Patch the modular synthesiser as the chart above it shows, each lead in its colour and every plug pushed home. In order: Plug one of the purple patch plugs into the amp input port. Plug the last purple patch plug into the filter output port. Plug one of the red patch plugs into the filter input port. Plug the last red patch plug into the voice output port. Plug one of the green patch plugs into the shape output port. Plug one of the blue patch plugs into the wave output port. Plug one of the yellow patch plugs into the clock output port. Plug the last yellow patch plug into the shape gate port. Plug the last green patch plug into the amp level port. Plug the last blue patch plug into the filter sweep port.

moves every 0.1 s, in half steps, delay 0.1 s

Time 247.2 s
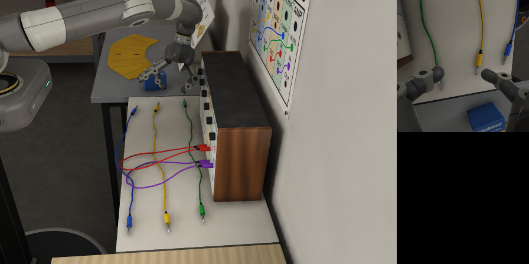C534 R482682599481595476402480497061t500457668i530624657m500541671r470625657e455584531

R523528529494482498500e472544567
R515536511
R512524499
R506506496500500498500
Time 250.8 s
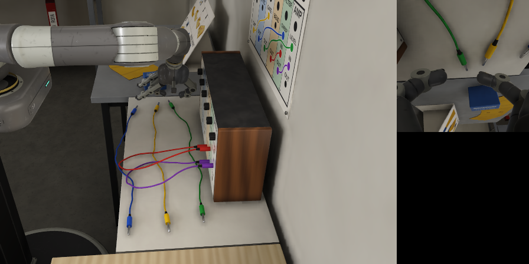C534 R480690596493593537400494498045t500463657i530624657m500532660r470625657e465591479

Rt500501502m500496499r500499501
R500502500t500503500m500496500r500499500
R500512502500504502500t500503500m500495500r500500499
R502524506500508504500m500496501r500501499
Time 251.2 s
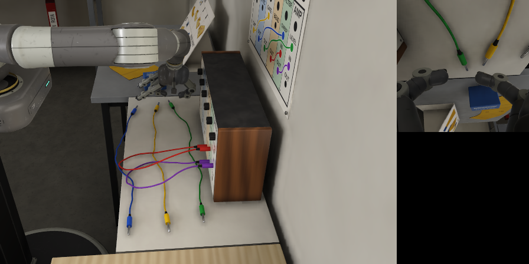C534 R480691596493593537400493499039t500466658i530624657m500528660r470623658e465592479

R502530508502510504500t500506500m500495501
R500532506502510504500m500495500
R500532504500506502500t500505500m500495500
R502532502500504502500t500504500m500495500
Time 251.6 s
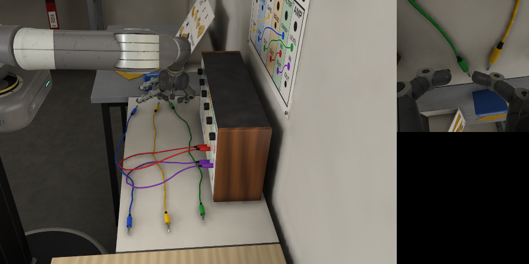C534 R480698597493592538401490506029t500471658i530624657m500523660r470625656e466597481

R500530502t500504500m500495500e502526502
R500526500t500504500m500495500
R500516500t500504500m500495500
Rt500504499m500495500
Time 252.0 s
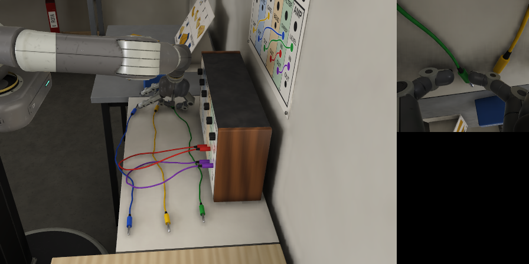C534 R480704597492592538401489506019t500475659i530624657m500517660r470625657e466601482

Rt500505499m500495500
Rt500505499m500495499
Rt500505500m500495500
Rt500504500m500495500
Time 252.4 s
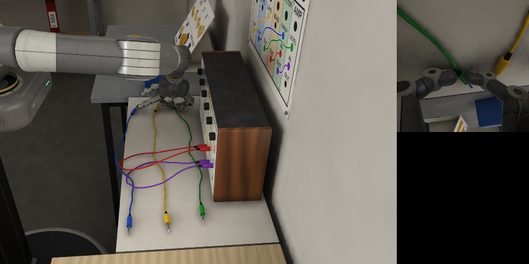C534 R480704597493592538401489506009t500480658i530624657m500512660r470625657e466601482

Rt500502499m500496498r500499501
Rt500507495i500497502m500488492r500494505
Rt500512492i500493506m500481486r500493506
Rt500514491i500492506m500480486r500493506
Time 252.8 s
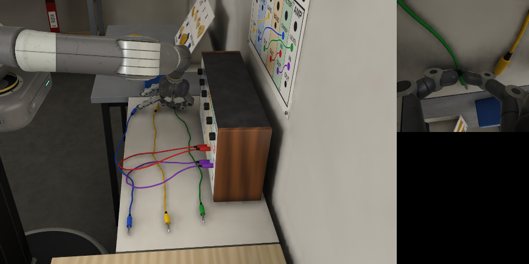C534 R480704597493592538401489506005t500480658i530621660m500509658r470621660e466601482

Rt500515491i500492506m500480489r500492506
Rt500512494i500492506m500486493r500492506
Ri500492505m500485493r500492506
Rt500504502i500511491m500504506r500511491
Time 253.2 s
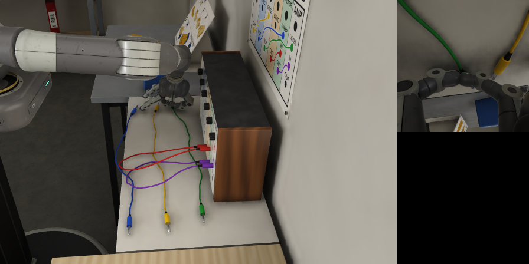C534 R480704597493592538401489506000t500485656i530611667m500503655r470612667e466601482

Rm500504505
Rt500505501
Rt500503498i500504497m500500501r500504496
Rt500508494i500496504m500490495r500496503
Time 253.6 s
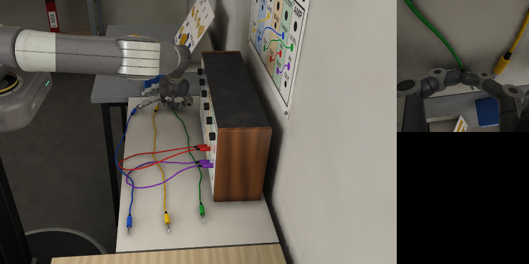C534 R480703597493592538401489507000t500486659i530625657m500506658r470624657e466601482

Rt500513491i500493506m500482490r500493506
Ri500492507m500483490r500492506
R500500500t500508494i500492506m500490494r500492506
Rt500504496i500492506m500495498r500492506
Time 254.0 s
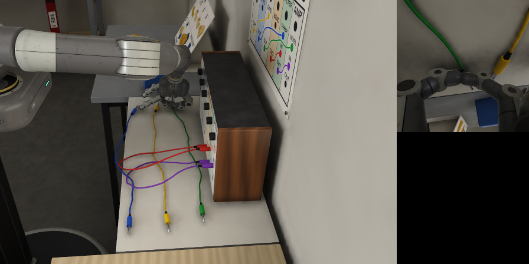C534 R480704597493592538401489506000t500487658i530617664m500504657r470615664e466601482

Rt500500498i500492506m500501501r500492505
Rt500500499i500492505m500502502r500492505
Rt500500499i500498501r500492505
Ri500503498m500502501r500497502
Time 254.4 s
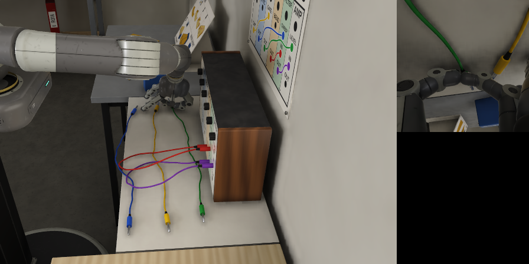C534 R480703597493592538401489506000t500485658i530608670m500505658r470606670e466601482

Ri500501499r500501500
Ri500501499m500501501r500504498
Ri500503498r500504498
R500488500t500498499i500506496m500504502r500504497
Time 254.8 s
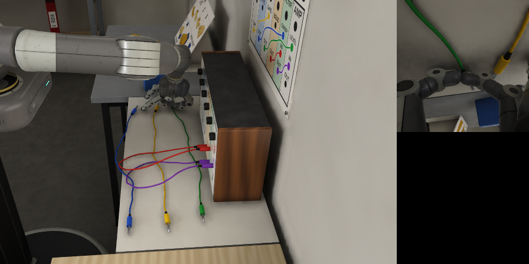C534 R480704597493592538401489506000t500485658i530611668m500506657r470608669e466601482

R500472500t500490501i500509493m500515503r500510493
R500460500t500482502i500507494m500524502r500514489
R500458500t500482501i500509492m500523501r500513490
R500460500i500509492
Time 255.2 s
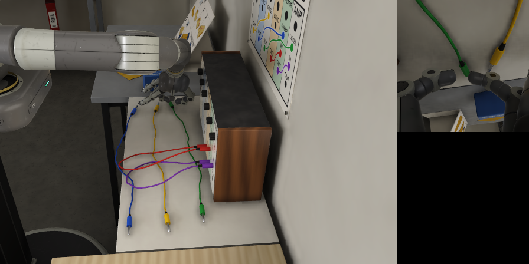C534 R480696597493592539401490507032t500471659i530617663m500526660r470621660e465595481

R498464500t500494499m500506500e498486492
R500476500i500505496e498490492
R502490500i500505496e500498500
Ri500503497
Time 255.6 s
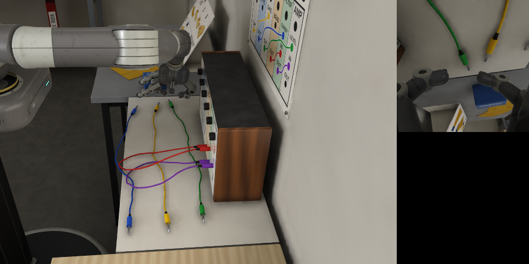C534 R480690597493592538401490506044t500465658i530624658m500532660r470624657e465593480

Rt500501500i500501499m500499500
Rt500504500m500498500
R498510502500492498500t500507500m500495500
R498522504500482496500t500506500m500495500
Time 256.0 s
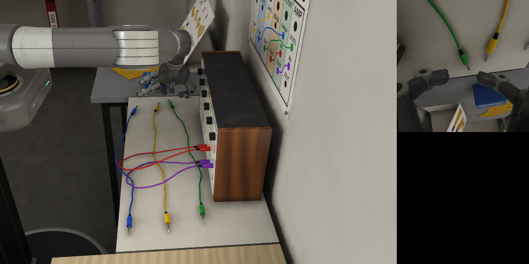C534 R480691598492592538401490504039t500468658i530623658m500530660r470625657e465594480

R496530506500478496500m500495500
R496530508500478496500t500503500m500495500
R498530506500482496500m500495500
R498530504500488498500t500503500m500495500
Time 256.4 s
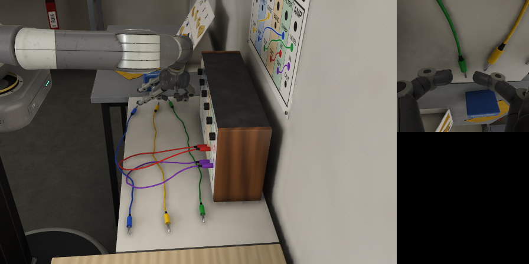C534 R479698599489592537401493488028t500473658i530623658m500524660r470625657e466598484

R500530500t500503500m500495500
R498530500t500504500m500495500
R500520500t500504500m500495500
Rt500504500m500495500
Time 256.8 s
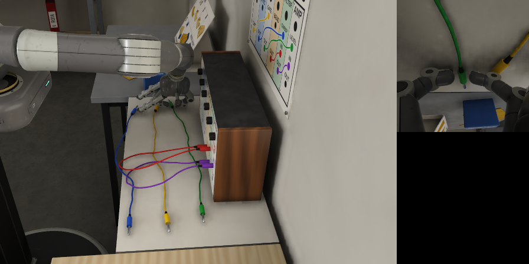C534 R479704599488592536401493486019t500476658i530623658m500519660r470625657e466601485

Rt500504500m500495500
Rt500504500m500495500
Rt500504499m500495500
Rt500505499m500495500
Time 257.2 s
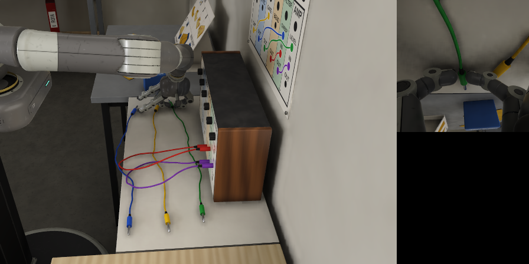C534 R479704599488592536401493486009t500480659i530623658m500513660r470625657e466601485

Rt500505500m500495500
Rt500500499m500498498
Rt500505496i500499501m500489493r500496504
Rt500510493i500495504m500481487r500493506
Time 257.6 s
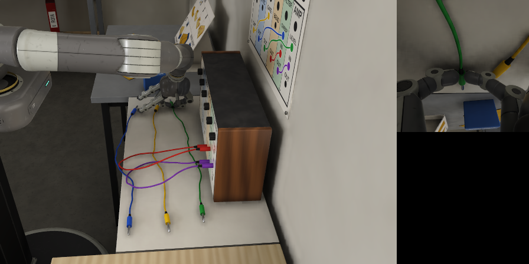C534 R479704599488592536401493486006t500481658i530623659m500511660r470624658e466601485

Rt500514492i500492507m500478485r500493506
Ri500491507r500492506
Rt500515491i500492506m500476485r500492506
Ri500492506r500492506
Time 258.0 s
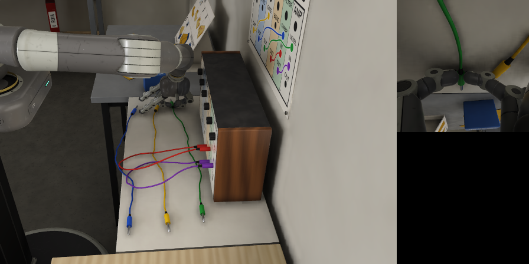C534 R479704599488592536401493486006t500482658i530616664m500511660r470614665e466601485

R500500500i500492506r500492505
R500484500i500492506m500477484r500492505
R500462500e500482494
R501446490500508498500t500516490i500497502r500493504e499472480
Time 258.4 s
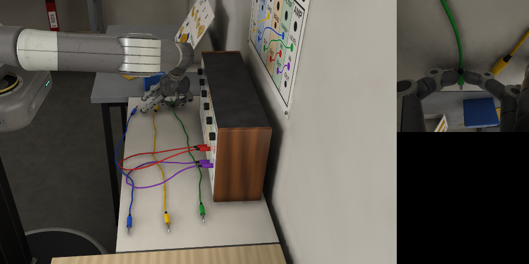C534 R479700599488592536401493486006t500481659i530609670m500511661r470605671e466599485

R501438476500518500500
R504450458500532500500
R505470442500544500500i500501499r500497501
R507484434500550500500
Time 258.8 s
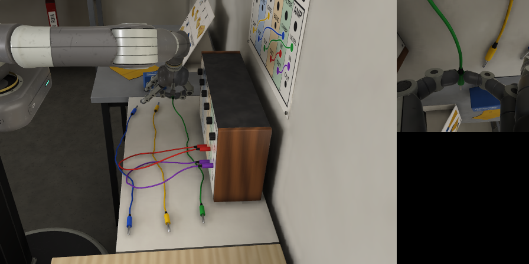C534 R480690590498592538401494510006t500482659i530606672m500511661r470600674e464589474

R507488434500552502500r500497501e483466439
R505492434500552502500r500496502e483474445
R507494434500552500500e483474451
R507494434500552500500e482476457
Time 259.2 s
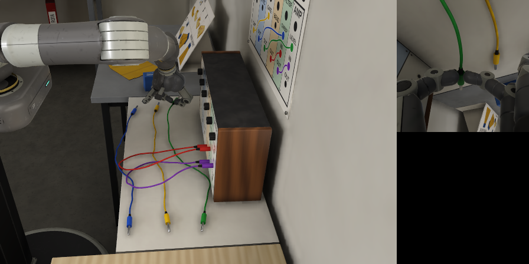C534 R482687576513592536413493548006t500482659i530603673m500511661r470596676e460582462

R507496436500552502500e484484463
R507498436498552502500e486486467
R507498434498552500500e486490469
R507498434500552500500
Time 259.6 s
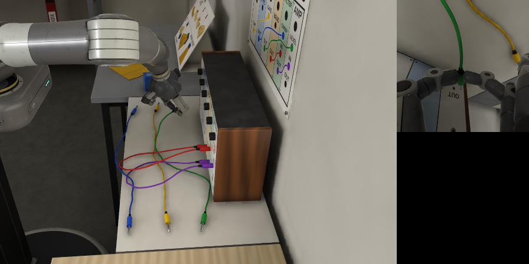C534 R484687561525592529439493579006t500482659i530603673m500511661r470595677e456579453

R507498434500552500500
R507498434498552500500
R509500436498550500500e489498479
R513512445498544500500e495510484
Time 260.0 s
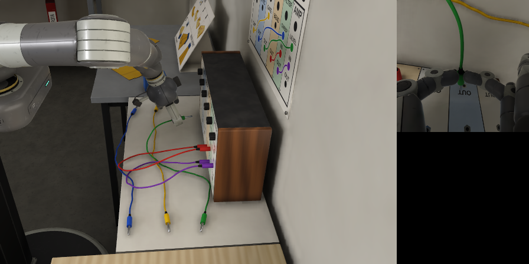C534 R486686546535592517474492596006t500482659i530603673m500511661r470595677e453578447

R518526457498536500500
R523538475498522500500
R522540493
R514528501
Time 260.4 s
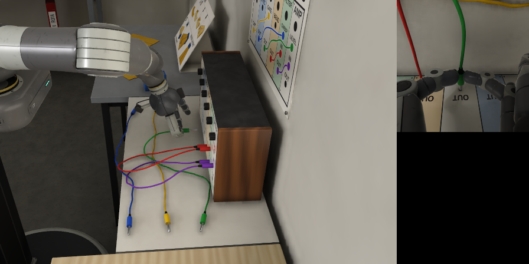C534 R491694540537593510492493599006t500482659i530603673m500511661r470595677e454582447

hold
hold
hold
R500500500
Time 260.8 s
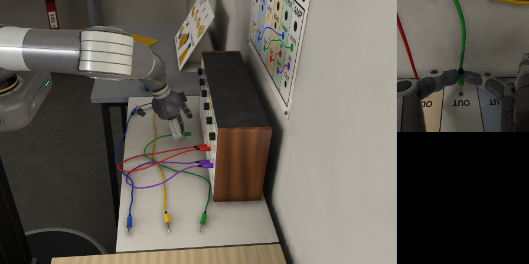C534 R491695540537592509492493599006t500482659i530603673m500511661r470595677e455583447

R504500500500502500500
R512496505500504500500
R520494507502506502500
R522496505e502508502
R518498501500502500500e502508502
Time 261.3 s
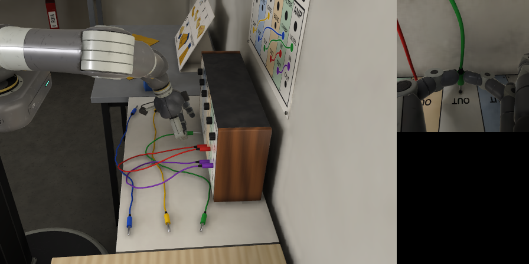C534 R494694541536593509495492600006t500482659i530603673m500511661r470595677e455584448

R516500499
R518500501500496498500
R520500501500490498500
R518500501500490500500
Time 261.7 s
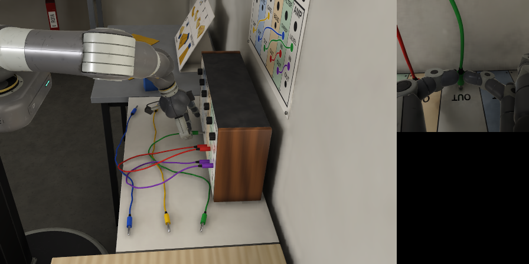C534 R498694541537593509493493599006t500482659i530603673m500511661r470595677e455584448

R514498501
hold
hold
R500500500t500514492m500478485
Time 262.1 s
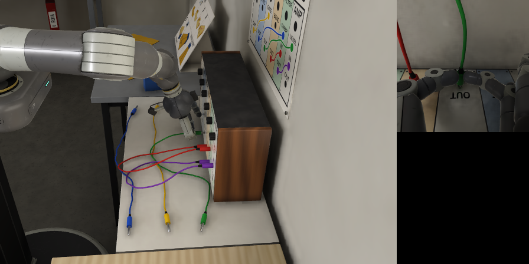C534 R500694541536593510490493599006t500482659i530603673m500511661r470595677e455584448

Rt500506497i500502499m500489494
R498500500t500499500i500501500m500500501
R496500500t500498500m500502500
R486506497500498500500t500497500m500504500
R478508495500496498500t500495500i500499501m500505500
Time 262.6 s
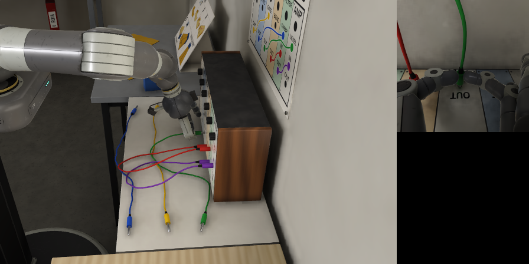C534 R499695541536593511489493599008t500480659i530603673m500512661r470595677e455584448

R484506497t500499500i500508495m500506500r500511494
R494502500t500501499i500513491m500504499r500517491
Ri500510493m500502499r500517490
Ri500512491r500516489
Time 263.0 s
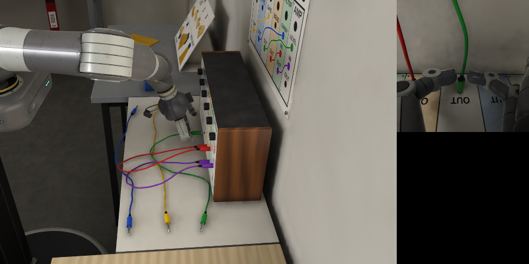C534 R497696540537592511488493599014t500479658i530612667m500517661r470609669e455584447

Rt500506500i500512490m500495500r500515488
hold
Rm500495500r500507494
Rt500504500m500494500
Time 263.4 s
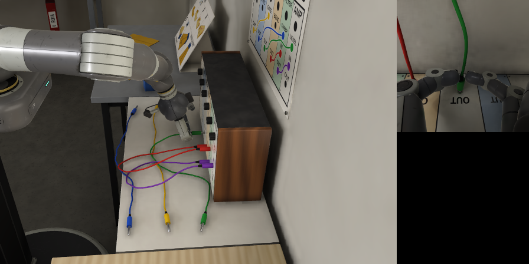C534 R497696540537592511488493599005t500484658i530621660m500513661r470623658e455584447

Rt500504500m500494500
Rt500504500i500503497
Rt500502498m500495497
R508500500t500508495i500499500m500487492r500495505
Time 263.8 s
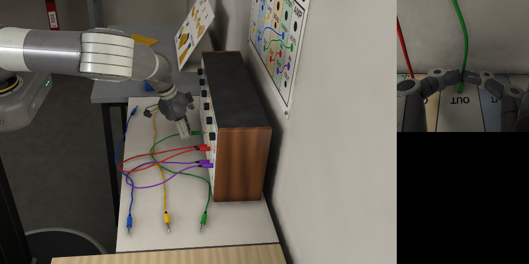C534 R496696540537592511488493599000t500486659i530621660m500510661r470624657e455584447

R514500501t500512492i500496503m500480487r500493506
R520498501500498500500t500514491i500493505m500478485r500493506
R524498501i500494504m500478486r500490508e502510502
R530498502i500496503m500479486r500493505
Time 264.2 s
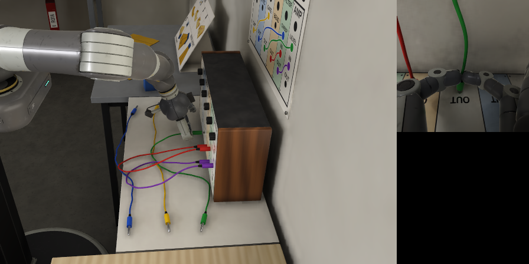C534 R498696541536593511487493599000t500486658i530610669m500509660r470614666e455585448

R528498501500500500500r500495503
R520498501i500501499
hold
hold
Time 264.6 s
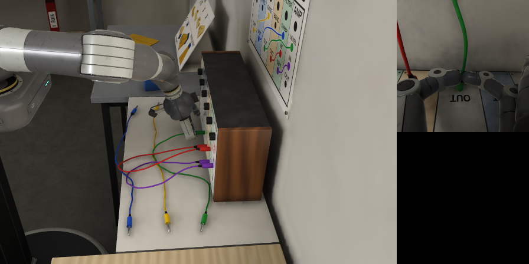C534 R500696541535593511487493599000t500486658i530605672m500509660r470603673e455585448

R512498501t500511493i500504498m500483489r500503498
R508498500t500499497i500509494m500498495r500513491
R504496498t500486500i500517488m500516499r500520485
R498494498t500482500i500512491m500522500r500518487
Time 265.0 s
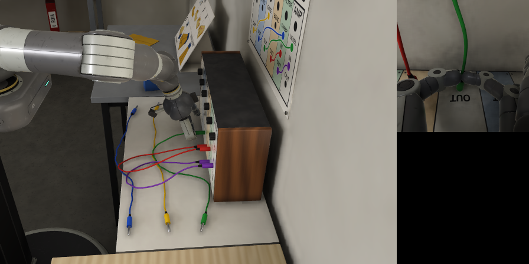C534 R500695541536593511487493599003t500484657i530612667m500510658r470610669e455585448

R484484495t500481501i500508493m500523502
R472470495t500488500i500507493m500513501r500505496
R464454498500498500500t500495500r500505495
R458444506500492500500i500505496m500501500e485464489
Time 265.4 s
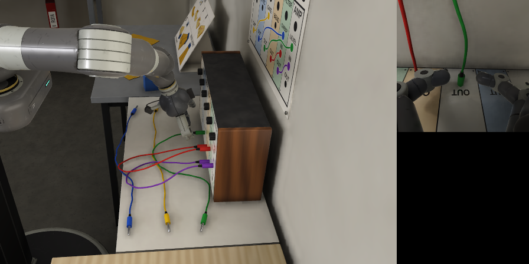C534 R495689540536592512487493599042t500466658i530622658m500532660r470622660e453579446

R441456527500476500500
R425476548500458502500r500503497
R421492560500450502500r500503497
R422500566502448502500r500503497e509500515
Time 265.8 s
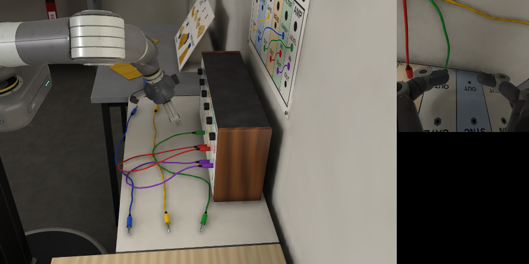C534 R480682550532592521460493591043t500466658i530625657m500532660r470620661e452574447

R423502564502446502500r500503497e511506517
R423502564502446502500r500503497e515506527
R423502564502446502500r500503497e516504533
R423504564502446502500r500503497e518504539
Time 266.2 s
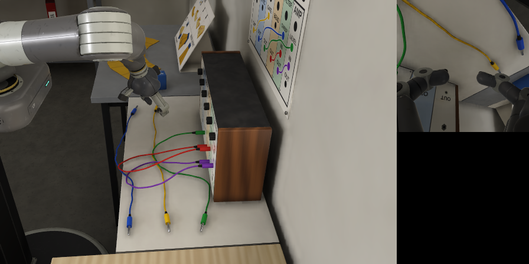C534 R462683564520592533427492567042t500466658i530625657m500532660r470617663e455575453

R423502564502446502500e518502545
R425502562502448504500e517504551
R429506560502450504500e519508551
R439510553502456502500e517512553
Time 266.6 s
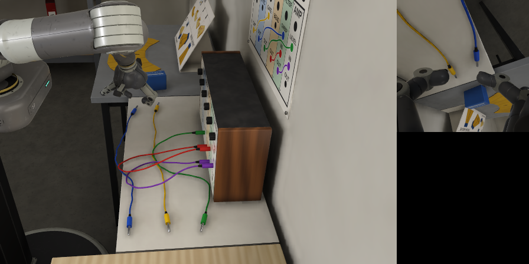C534 R445684578503592538406490533042t500466658i530625657m500532660r470616665e460575465

R468524532502474502500r500506495e512520539
R495536512e509528515
R506526500e506522502
R504508498500500500500r500505496e502508498
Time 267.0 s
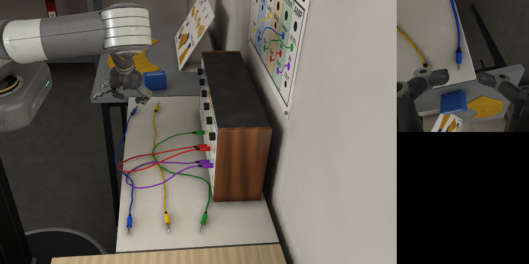C534 R441690583498592539403489521042t500466658i530625657m500532660r470618663e462580471

Rr500505496e500500498
Rr500505496
R500502500t500505500m500496500r500504496
R500512502t500506500m500495500
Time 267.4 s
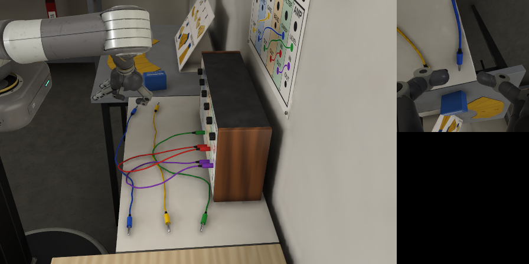C534 R441690583498592539403489521041t500467658i530625657m500531660r470623659e462580471

R500520504m500495500
R502524504t500504500m500495500
R502526504m500495500
R500526504t500502500m500495500
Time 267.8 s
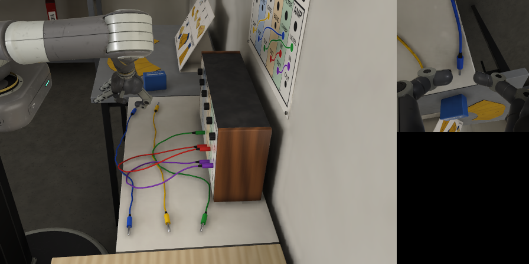C534 R442695584498592538403489521029t500472658i530625657m500525660r470624657e463583473

R500524504t500503499m500495500
R500524502t500503499m500495500
R500526500t500504499m500495500
R502526500t500504500m500495500
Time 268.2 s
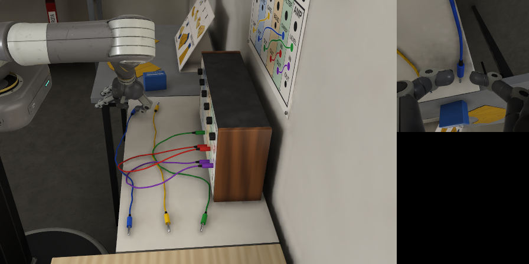C534 R442701584498592538403489521021t500475658i530625657m500519660r470624657e464587475

R500522500t500504500m500495500e502526500
R498514500t500504500m500495500e502518494
Rt500504500m500495500e500506500
Rt500504500m500495500
